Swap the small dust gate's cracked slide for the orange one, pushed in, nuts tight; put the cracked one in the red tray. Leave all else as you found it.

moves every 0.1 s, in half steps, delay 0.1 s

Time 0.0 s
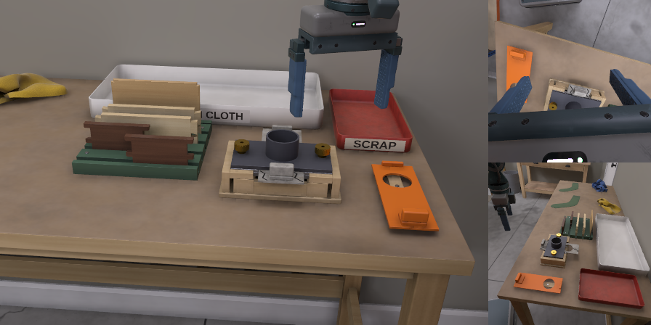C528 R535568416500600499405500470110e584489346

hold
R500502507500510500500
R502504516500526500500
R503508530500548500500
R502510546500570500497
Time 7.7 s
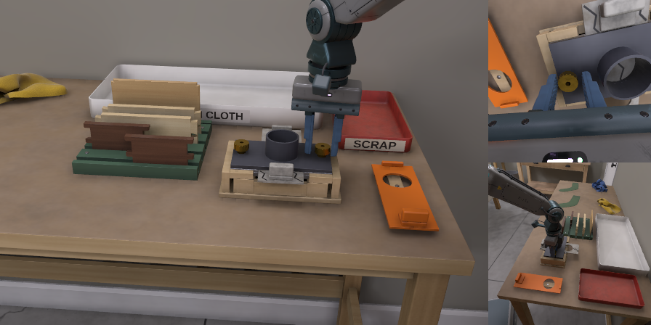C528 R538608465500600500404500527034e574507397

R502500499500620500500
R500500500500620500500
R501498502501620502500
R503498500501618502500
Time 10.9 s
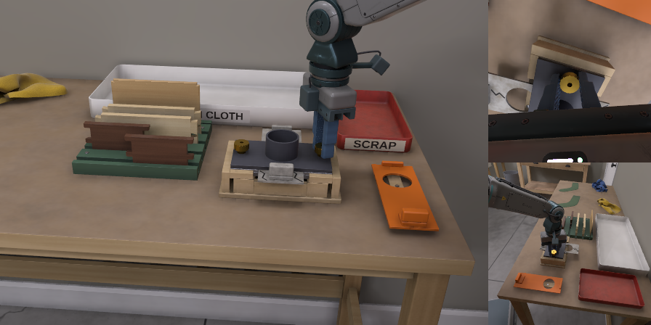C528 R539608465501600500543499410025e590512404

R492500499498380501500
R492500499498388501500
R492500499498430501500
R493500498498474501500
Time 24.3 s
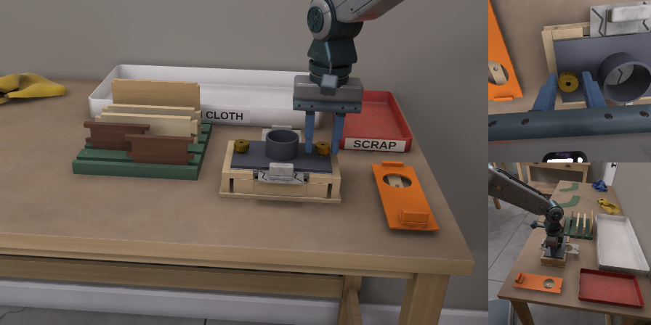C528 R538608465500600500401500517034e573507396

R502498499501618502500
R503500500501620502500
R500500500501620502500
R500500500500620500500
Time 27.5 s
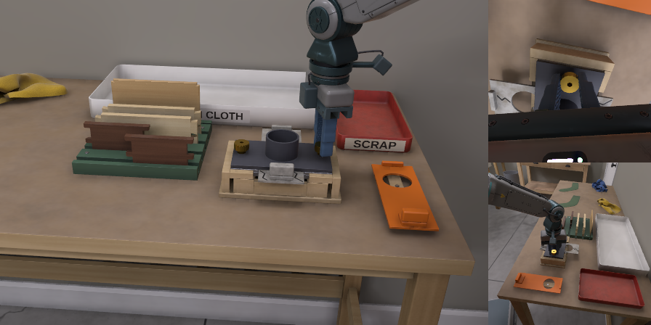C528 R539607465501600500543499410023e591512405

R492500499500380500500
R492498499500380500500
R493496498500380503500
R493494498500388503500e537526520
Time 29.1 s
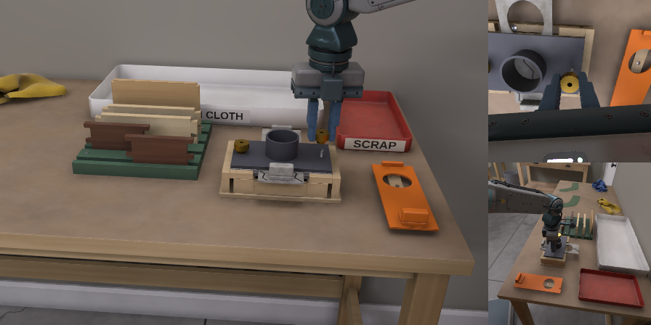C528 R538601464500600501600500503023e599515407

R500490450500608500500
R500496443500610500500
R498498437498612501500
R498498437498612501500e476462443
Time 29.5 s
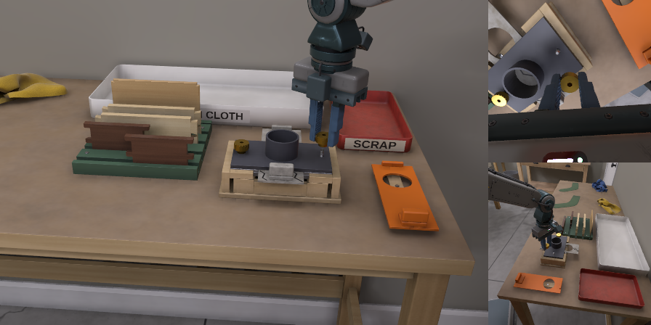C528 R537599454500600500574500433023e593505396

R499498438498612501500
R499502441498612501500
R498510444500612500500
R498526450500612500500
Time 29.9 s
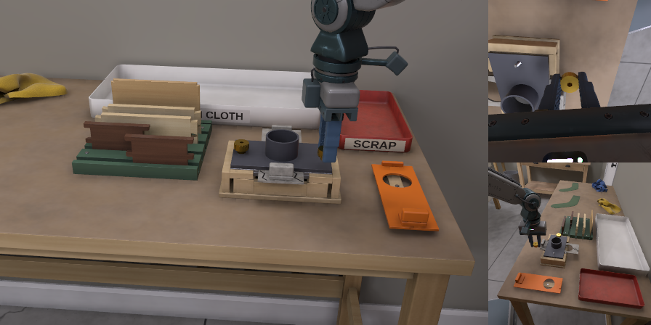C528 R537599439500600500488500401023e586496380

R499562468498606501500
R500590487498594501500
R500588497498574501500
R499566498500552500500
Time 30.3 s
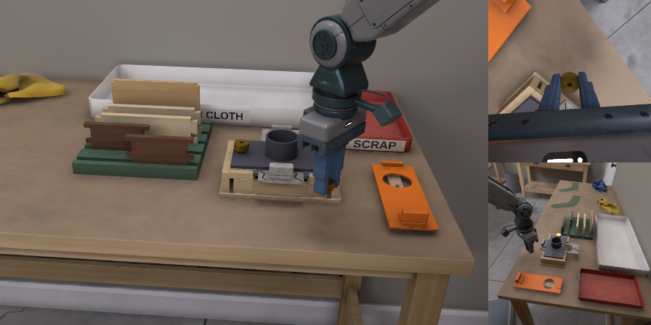C528 R537611434500600499429500430023e581498382

R499544498500528500500
R500530500
R502516499
hold
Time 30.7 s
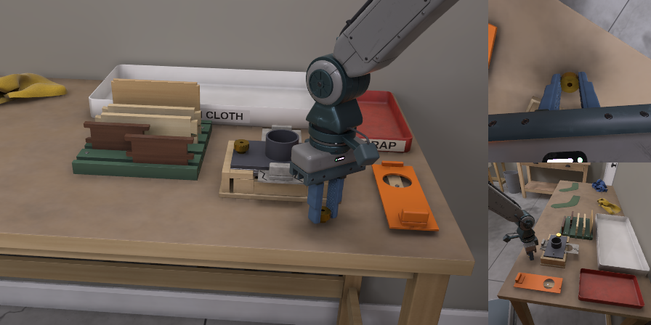C528 R537622434500600499414500450023e578501388

R500500500
hold
R500500500500500500519
hold
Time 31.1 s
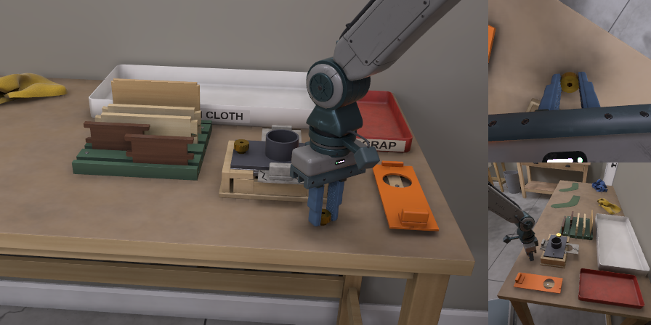C528 R537623434500600499414500450041e578501389

hold
hold
R500496500
R500480500
R500456500
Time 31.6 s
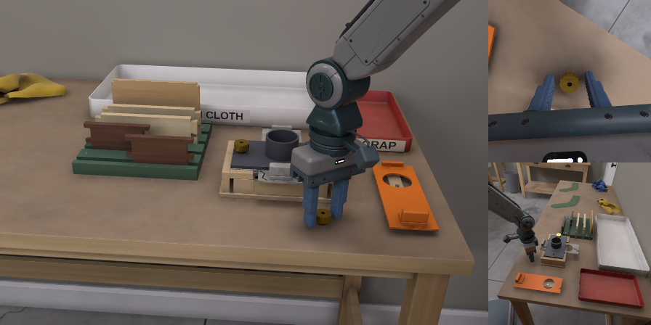C528 R537622434500600499414500450042e578501388

R501424502
R498400504500506500500
R485394513500534500500
R470408527500566500500e498492477
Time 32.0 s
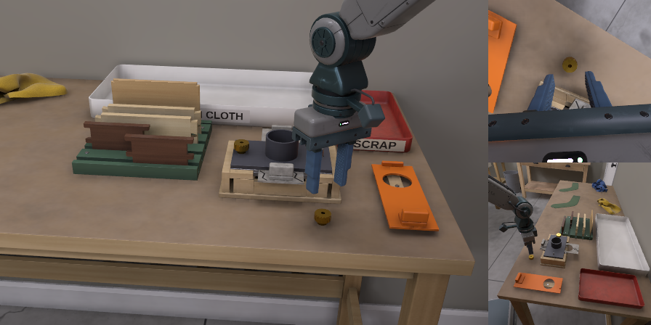C528 R536605434500600500411500454042e580496379

R461440539500590500500
R456472545500606500500
R452492546500612503500
R452500546501614502500
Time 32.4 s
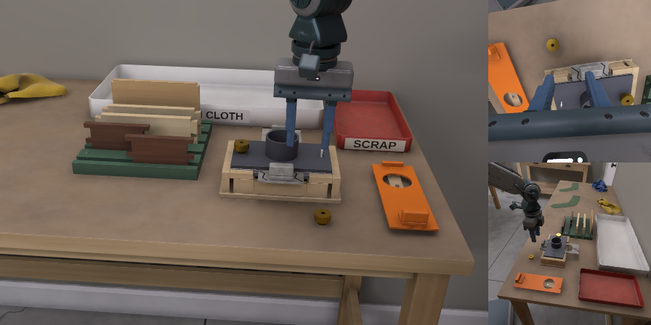C528 R526593444500600500405500532042e575498380

R453500547501614502500
R452502546500614500500
R452502546501612502500
R453500544501612502500
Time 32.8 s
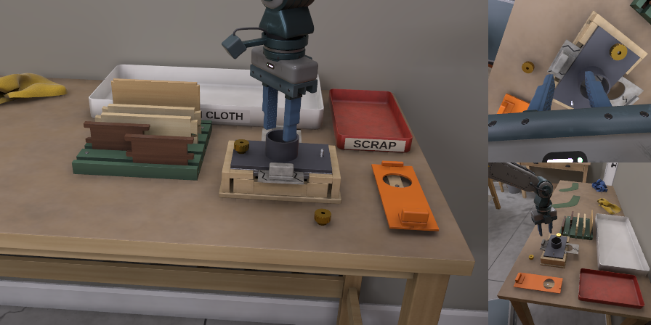C528 R516593454500600500461500592042e565503388

R454500546501614502500
R453504544501612502500e453536530
R456514542501606502500
R463528537501596502500
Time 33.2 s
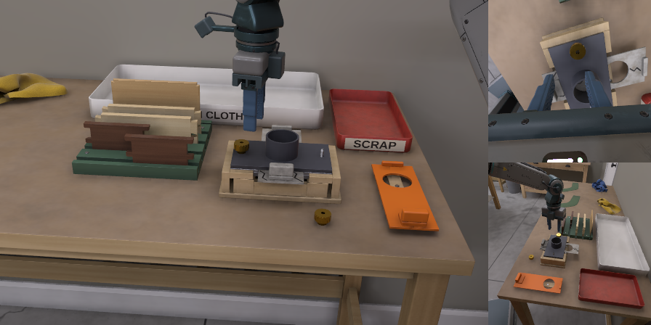C528 R507594462500600500533500594042e557509392

R475548523500560500500
R490560510500522500500
R501554502
R500540497
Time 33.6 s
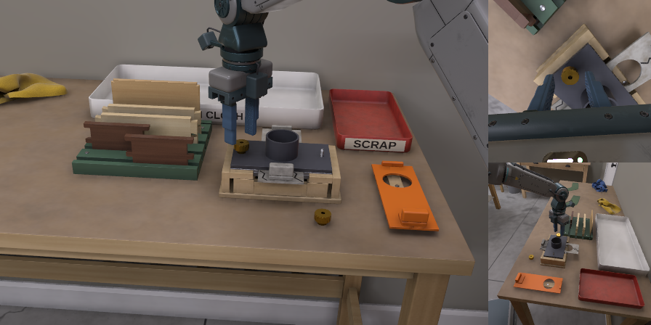C528 R502605466500600500565500576042e549517397

R499522498
hold
hold
hold
R501500502500450500472
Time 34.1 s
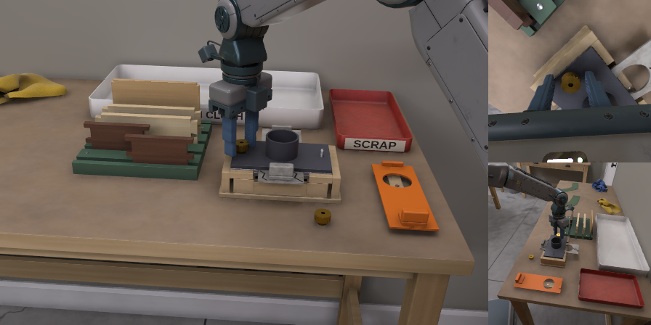C528 R502609466500600500565500576042e548518398

R501500502500400500500
R501498502500382500500e530500520
R500498500500382500500
R500498500500382500500
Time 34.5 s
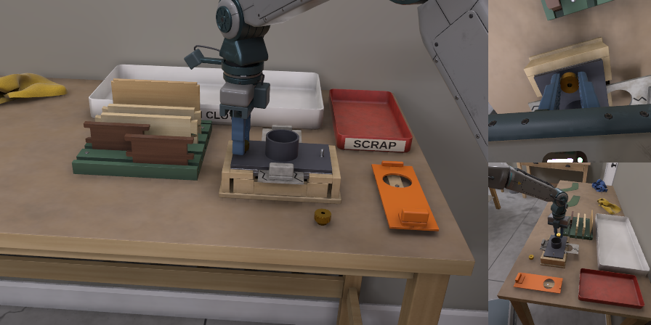C528 R503609466500600500512500599023e552518401

R500498500502380499500
R500500500502380499500
R498500501500380500500e529510523
R498500501500380500500
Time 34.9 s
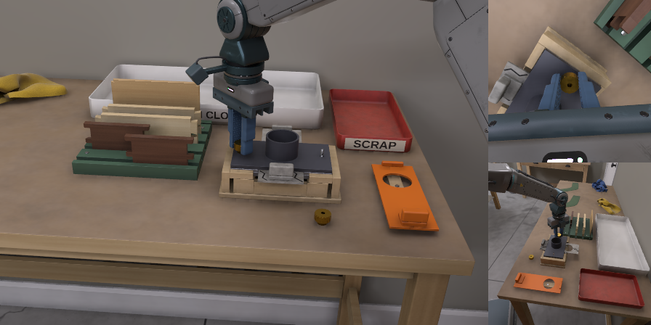C528 R503609466500600500430500571023e557519404

R498500501500380500500
R497500502502380499500
R496500501502382499500
R496500501500382500500e525516524
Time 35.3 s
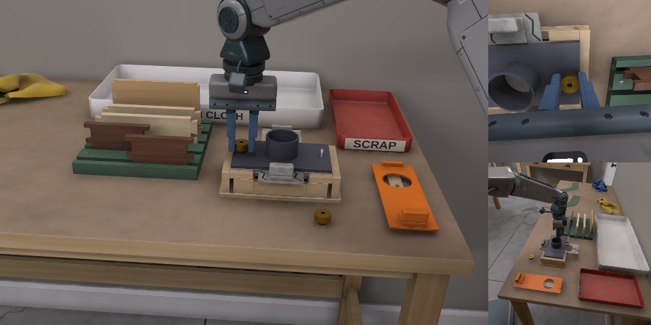C528 R503608466500600500401500490023e563521409

R496500501500380500500
R496500501502380499500
R493500500502380499500
R493500500500380500500e519522523
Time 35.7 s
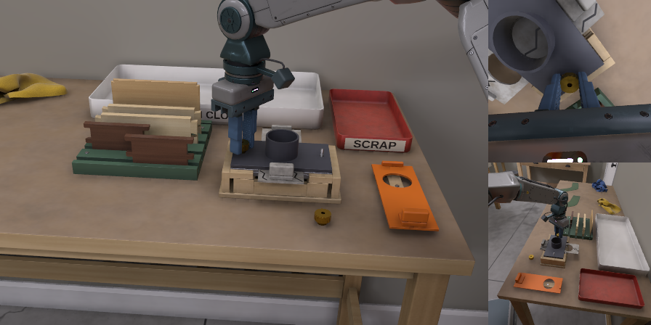C528 R504608466500600500446500416023e568524413

R493500500500380500500
R492500499500380500500
R492500499500380500500e518524521
R493500498500380500500
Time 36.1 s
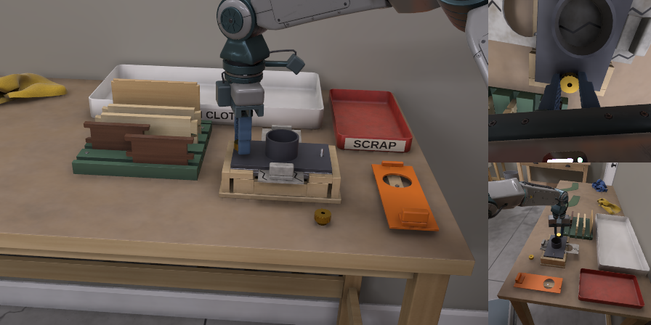C528 R504608467501600500531499405023e573528418

R492500496500380500500
R492498496500380500500e516526518
R492498496500388500500e516528518
R492498496500428500500
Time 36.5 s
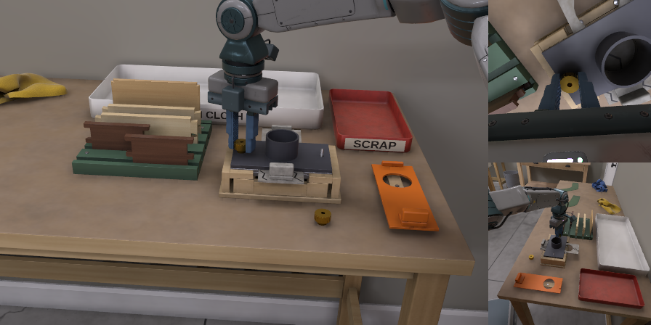C528 R504608467501600500594499465023e577533422

R494498495500482500511
R494500495498546501500
R498500497498594501500
R500500500500616500500
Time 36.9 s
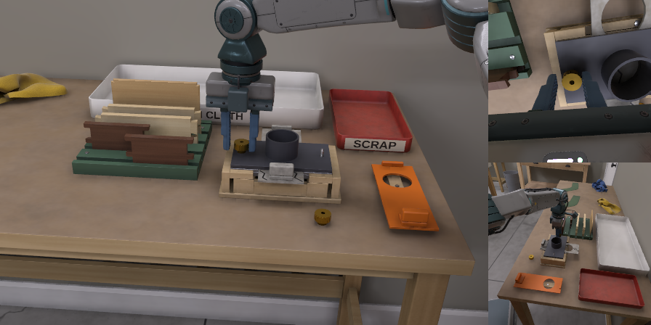C528 R502608466500600500598500481034e577534423

R503500500500620500500e484478482
R503500500500620500500
R504500502500620500500
R500498500500620500500
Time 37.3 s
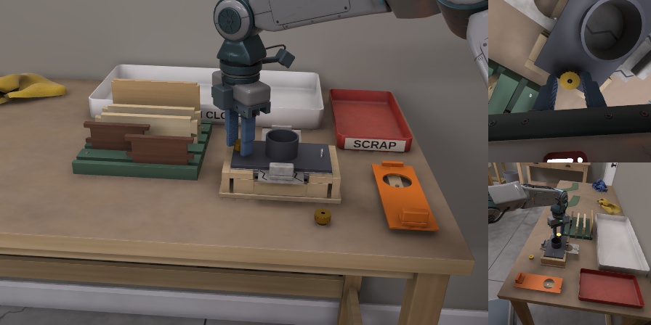C528 R503608466501600500548500412034e573529419

R500500500500620503500e483482483
R501500502500620503500
R500500500500618500500
R499500498500618500500
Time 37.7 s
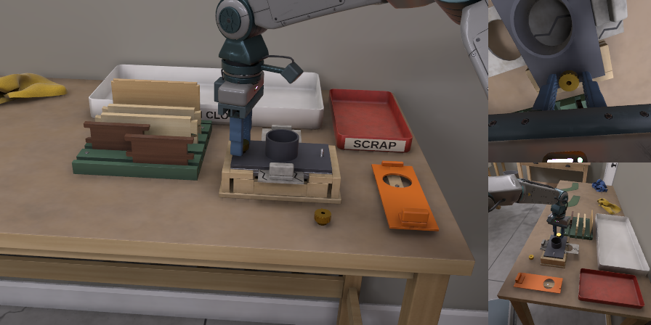C528 R503608467500600500461500408034e569525414

R499500498500620500500e480486483
R502500499498620501500
R500500500500618503500
R500498500501618502500
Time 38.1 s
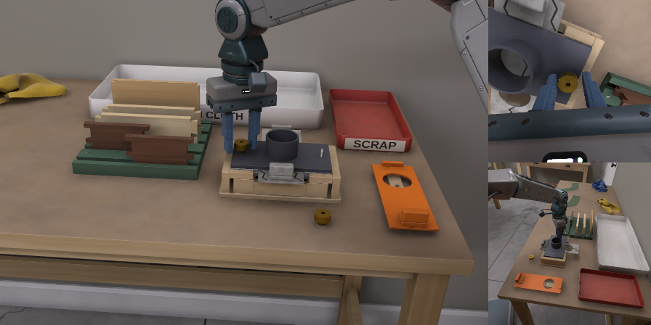C528 R503608466500600499404500473034e564522410

R501498502500620500500
R501500502500620500500
R500500500500618500500e481494484
R502500499501618502500
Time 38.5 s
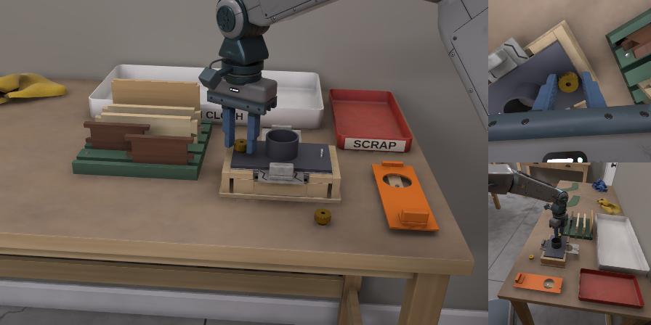C528 R503608467500600500419500558034e558519405

R503500500501620502500
R500500500500620503500
R500500500500620503500
R501500502500620500500
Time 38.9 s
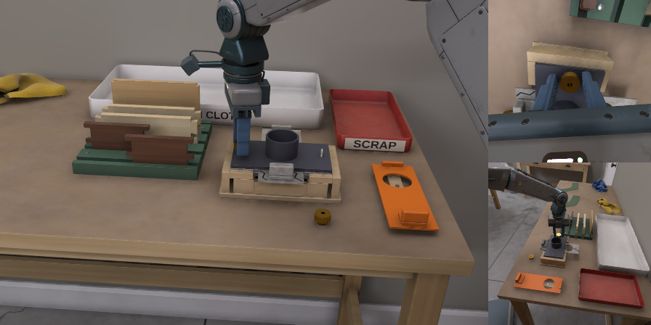C528 R503608466499600500506500600034e552518400

R500498500500610500500
R500500500500568500500e490500493
R502500499500516500480
R500500500500454500500
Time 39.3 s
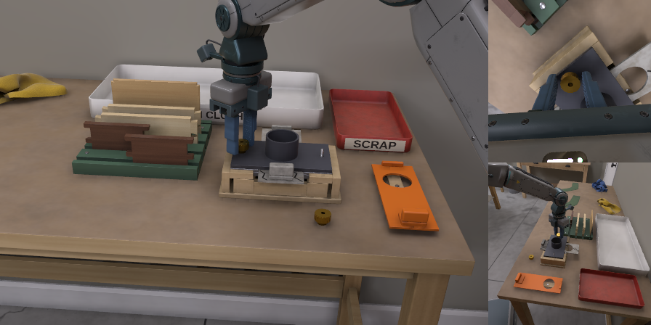C528 R502608466500600500564500577034e548518398

R500500500500406500500
R500500500500384500500
R500500500500380497500
R500500500500380497500e528506521
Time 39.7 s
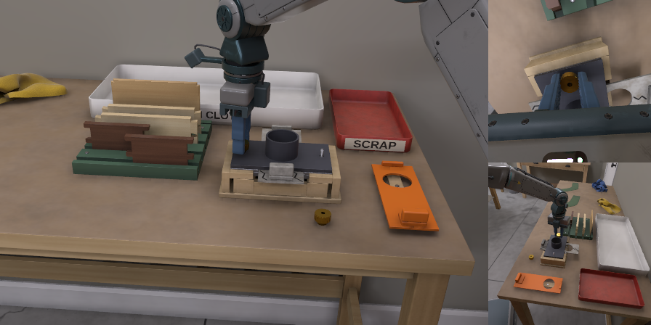C528 R503608466499600500512500599023e552518401

R500500500500380500500
R498500501500380500500
R498500501500380500500
R498500501499380498500
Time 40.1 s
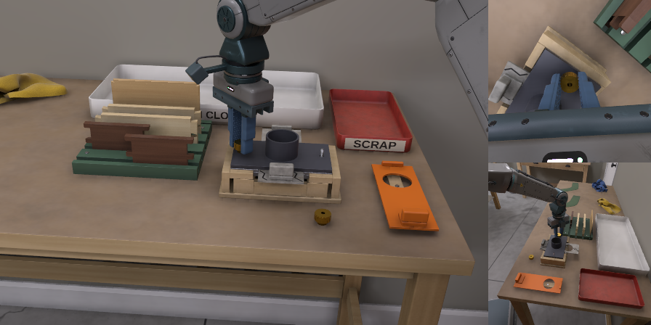C528 R503608466500600500430500571023e558519405

R498500501499380498500
R497500500500382500500e527514523
R496500501500382500500
R496500501500380500500
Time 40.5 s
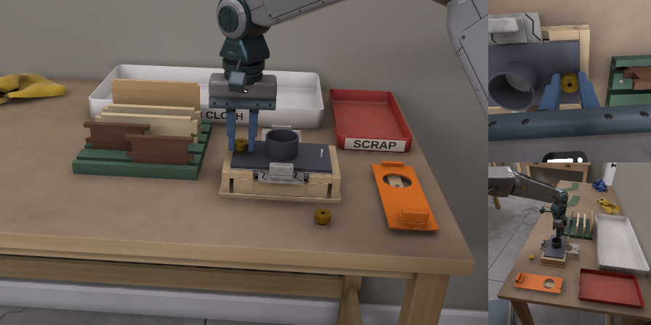C528 R503608466500600499400500490023e563521409

R496500501502380499500
R496500501502380499500
R494500499502380499500e522520523
R493500500500380500500
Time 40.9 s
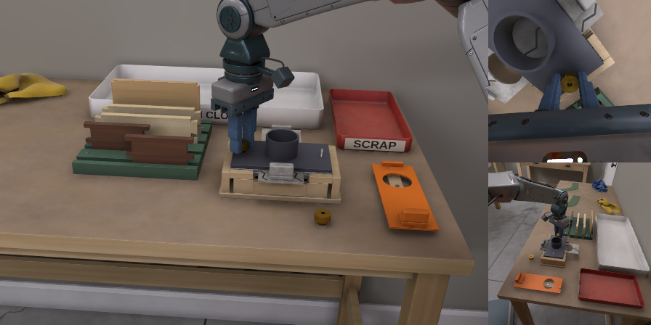C528 R504608466500600499446500416023e568524413

R493500500500380500500
R492500499500380500500
R493500498500380500500
R493500498500380500500e518524521
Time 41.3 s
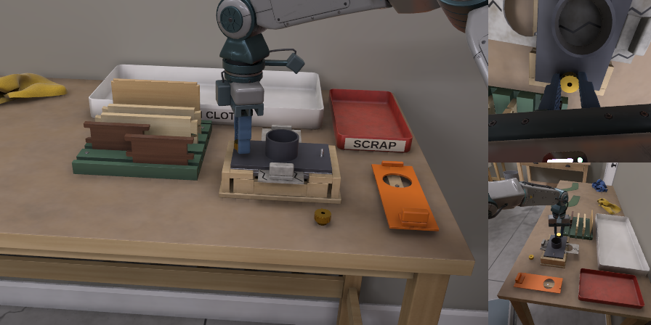C528 R504608467501600500532499405023e573528418

R493500498500380500500
R492500496500380500500
R492500496500388500500
R492500496500430500500
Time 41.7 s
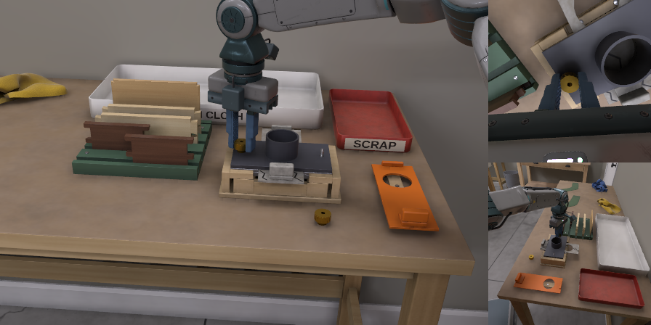C528 R504608467501600500594499465023e577533422

R492500496500474500500
hold
hold
R500500500
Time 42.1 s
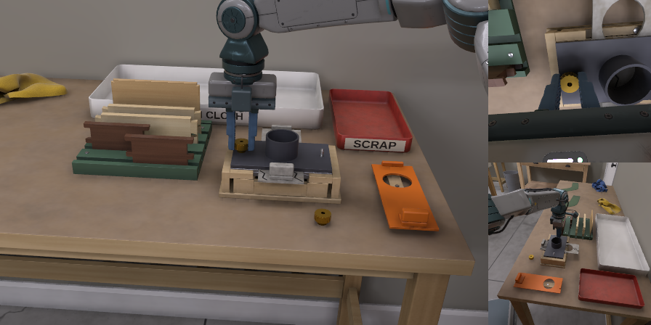C528 R504608467501600500600499496023e578535423

hold
hold
hold
R500500500
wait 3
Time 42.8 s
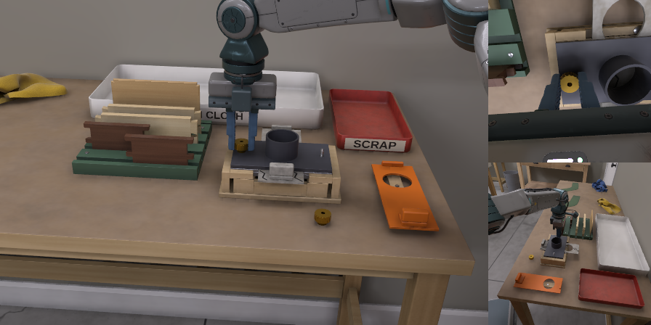C528 R504608467501600500600499497023e578534423

R500500500500508500511
R496500498500550500500
R495500496498596501500
R495500496500616503500
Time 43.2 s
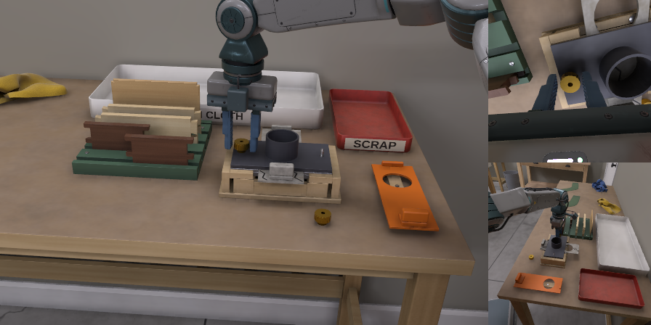C528 R503608467501600500596499471034e577533422

R500500500500618500500e484480482
R502500499500618500500
R500500500500620500500
R499498498498620501500
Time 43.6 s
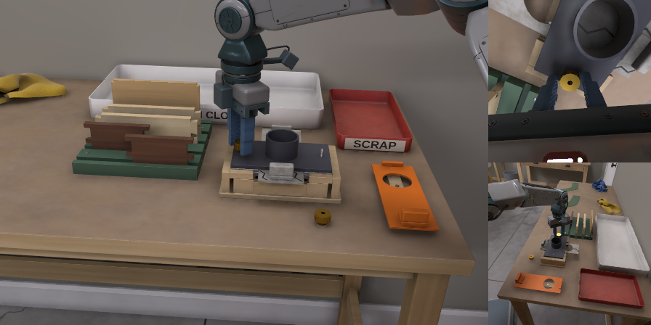C528 R503608467500600500538500408034e573529418

R500498500498620501500e483482483
R501500502500620500500
R500500500500618500500
R499500498500618500500
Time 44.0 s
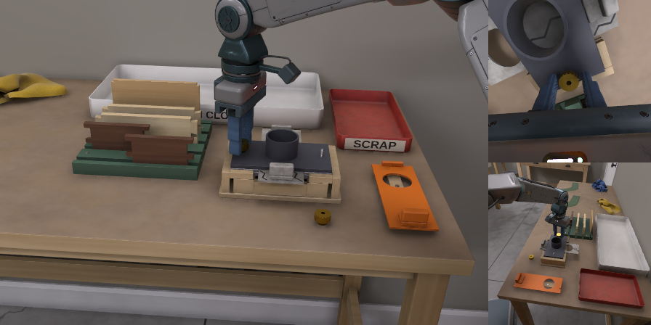C528 R503608467500600499451500413034e568524414

R503498500501620502500e481486481
R503500500501620502500
R501500502498620501500
R500500500498618501500
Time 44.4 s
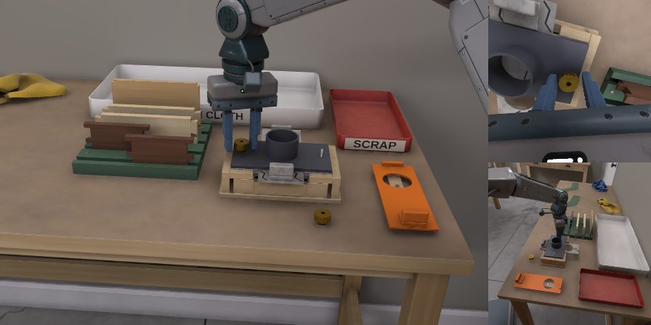C528 R503608466500600500401500484034e563521409

R500500500500618500500
R500498500501620502500
R500500500501620502500e481492484
R503500500500618500500
